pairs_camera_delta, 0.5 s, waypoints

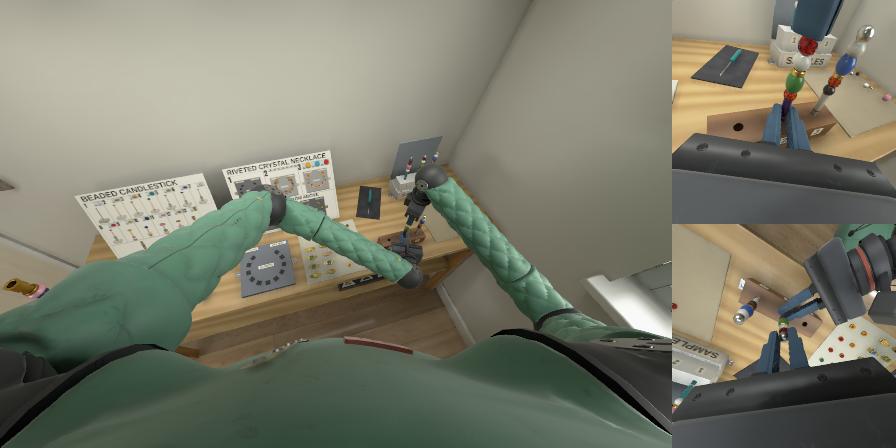R 275 -14 823, 0 56 83, -54 70 -47, 13. L 273 49 902, 17 -58 80, 98 15 -10, 10. Base. Camera 847, 0 -56 -83

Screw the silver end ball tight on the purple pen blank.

R: position x=+0 y=+0 z=+1 rotation rx=-0.3 ry=-13.7 rz=-20.0 grip=+15 | L: position x=+0 y=+0 z=+0 rotation rx=+0.1 ry=+0.0 rz=-0.1 grip=-9 | base forward=+0 left=+0 turn_left=+0.0
